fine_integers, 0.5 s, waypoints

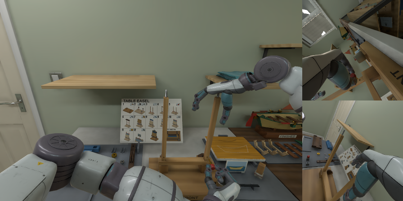R 773 -242 1140, 14 16 -98, 69 70 21, 100, tips 21 -2 153, 34 118 155, 10 118 155. L 689 -258 925, 100 1 1, -1 100 1, 3, tips 21 -42 153, 24 -74 155, 9 -55 79. Base. Head 0 20. Camera 240 1 1389, 94 0 -34, 0 -100 0
77266,-24151,114017,11547,28267,3053,9975,2110,-214,15336,3388,11796,15522,958,11805,15486,68912,-25783,92504,8,15641,178,293,2140,-4154,15264,2377,-7438,15506,882,-5534,7888,0,0,0,7,3503

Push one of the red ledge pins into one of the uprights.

77385,-24159,112840,11522,28140,3278,9973,2118,-206,15338,3384,11815,15519,954,11824,15486,69947,-25974,92067,-181,15746,367,0,2344,-5829,14715,2754,-5535,14801,882,-5534,7875,-1,1,0,-17,3513
